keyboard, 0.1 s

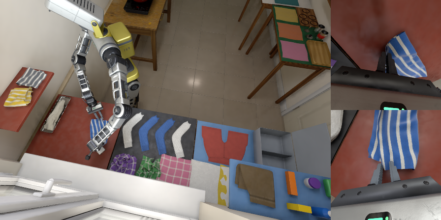R -494 1183 497, 24 82 -52, -90 -1 -43, 20. L -452 1172 264, -18 97 16, -71 -24 66, 4. Base. Camera 1980, 2 90 44, 100 -2 0

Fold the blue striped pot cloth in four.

R> x6
